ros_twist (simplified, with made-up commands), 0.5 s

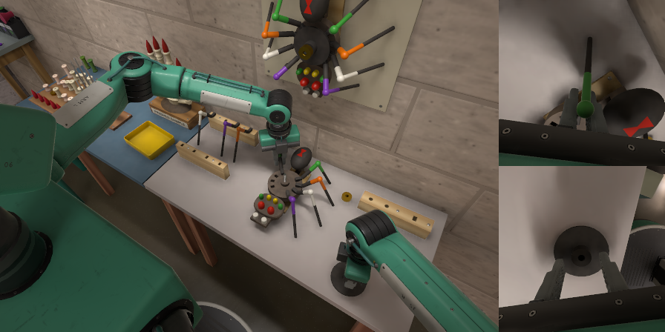R 441 -319 43, 0 0 -100, -97 -25 0, 48. L 642 1 74, -1 -2 -100, 67 -75 0, 11. Base. Camera 103 -323 801, 50 41 -76, 56 -82 -8

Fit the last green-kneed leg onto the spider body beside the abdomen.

right_twist: {linear: {x: 0.000, y: 0.000, z: 0.000}, angular: {x: 0.00, y: 0.00, z: 0.00}}
right_gripper: {position: 0.048}
left_twist: {linear: {x: 0.001, y: 0.000, z: -0.002}, angular: {x: 0.00, y: 0.00, z: 0.00}}
left_gripper: {position: 0.026}
cmd_vel: {linear: {x: 0.000, y: 0.000}, angular: {z: 0.000}}
